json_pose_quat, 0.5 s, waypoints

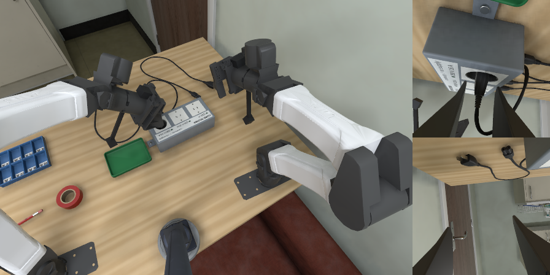R 349 -296 129, 90 10 -42, -15 98 -9, 75. L 329 -59 79, 8 -70 -71, 99 11 0, 36. Camera -97 -28 631, 48 -22 -85, -41 -91 0
{"right": {"position": [0.349, -0.296, 0.129], "rotation": [0.541, -0.087, 0.837, 0.003], "gripper": 0.075}, "left": {"position": [0.329, -0.059, 0.079], "rotation": [0.283, 0.617, 0.690, -0.252], "gripper": 0.036}}

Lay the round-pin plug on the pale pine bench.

{"left": {"position": [0.330, -0.064, 0.075], "rotation": [0.285, 0.617, 0.689, -0.253]}}
